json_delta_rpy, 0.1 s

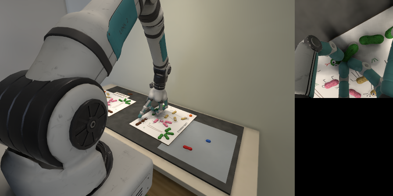R 616 168 23, -1 9 -100, 4 -100 -9, 11, tips 0 -14 133, 103 -34 137, 8 12 133, -7 10 132, -104 -33 137. Base. Camera -16 -209 453, 74 51 -43, 58 -81 3

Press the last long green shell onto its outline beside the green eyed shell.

{"arm": {"position": {"x": 0.0, "y": -0.2, "z": -2.3}, "grip": 0.05}}
